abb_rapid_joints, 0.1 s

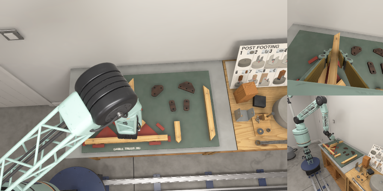R joints 59 61 124 -54 -43 -6, 551 -516 130, 64 -1 -77, 0 -100 0, 30. Torso joints 340. Base. Camera 131 -610 1408, 33 2 -94, -6 -100 -4
MoveAbsJ [59.4,61.2,123.5,-54.4,-42.6,-6.2], vmax, fine, tool0;
g_MoveTo 30.2;
Set_torso [339.6];
Set_base [0.0,0.0,0.0];

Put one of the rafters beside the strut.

MoveAbsJ [62.4,61.4,118.9,-71.2,-40.2,-0.4], vmax, fine, tool0;
g_MoveTo 17.3;
Set_base [0.0,-0.1,0.0];
